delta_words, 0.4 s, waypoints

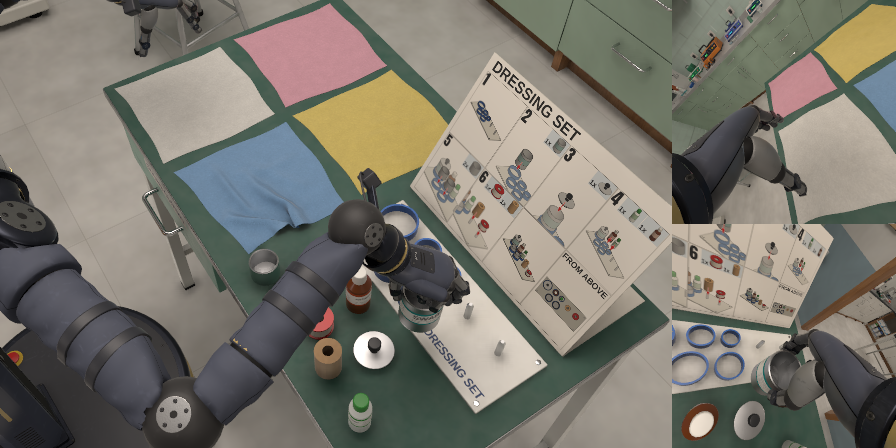R 128 935 533, 0 100 0, 100 0 -1, 59, tips 15 11 124, 24 84 125, 6 84 125, -10 43 56, -22 41 51. L -326 917 1093, 0 100 0, -79 0 -61, 96, tips 15 12 123, 21 -106 124, 4 -106 125, -13 -107 122, -28 -104 102. Base. Camera 1895, 0 82 58, 100 0 0

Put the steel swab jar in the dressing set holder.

R left 11 up 1 away 149 ccw 12 close 15t501521497i499490499m500489498r500500500l500500500 L right 0 tipaway 0 B500500500
